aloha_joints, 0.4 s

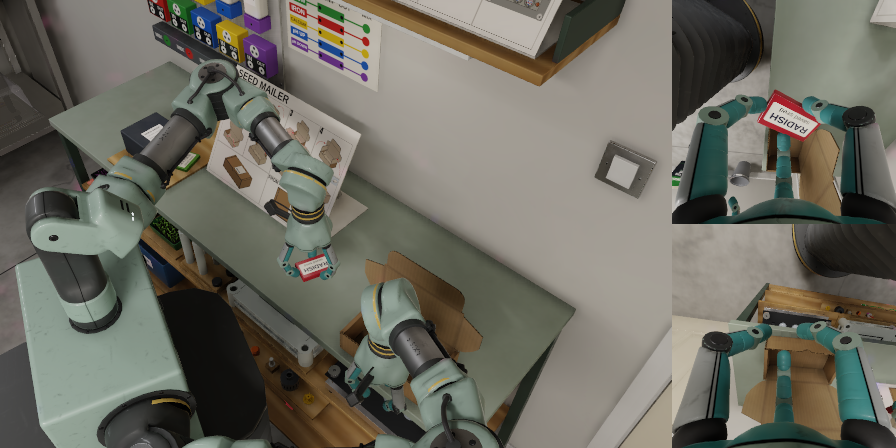R joints 116 36 -113 124 -101 87 146, 399 -152 165, -1 1 -100, 0 100 1, 34, tips 0 -24 146, 22 13 147, -22 12 147. L joints 107 39 -102 123 -109 98 112, 404 149 168, 0 0 -100, 50 87 0, 48, tips 0 32 146, 27 -15 146, -28 -17 146. Torso joints 330. Base. Camera 107 -575 1106, 30 62 -72, 90 -44 0
[1.876, 0.677, -1.777, 2.155, -1.910, 1.718, 1.962, 0.34, 0.000, 0.032, 0.146, 0.027, -0.015, 0.146, -0.028, -0.017, 0.146, 2.023, 0.631, -1.974, 2.165, -1.771, 1.511, 2.550, 0.24, 0.000, -0.024, 0.146, 0.022, 0.013, 0.147, -0.022, 0.012, 0.147, 0.330, 0.000, 0.000, 0.000]

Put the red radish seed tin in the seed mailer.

[1.878, 0.688, -1.776, 2.165, -1.911, 1.717, 1.962, 0.23, -0.001, 0.023, 0.143, 0.020, -0.012, 0.144, -0.017, -0.008, 0.142, 2.026, 0.623, -1.969, 2.171, -1.771, 1.513, 2.563, 0.24, 0.000, -0.025, 0.146, 0.022, 0.013, 0.146, -0.021, 0.013, 0.147, 0.330, 0.012, -0.026, 0.020]
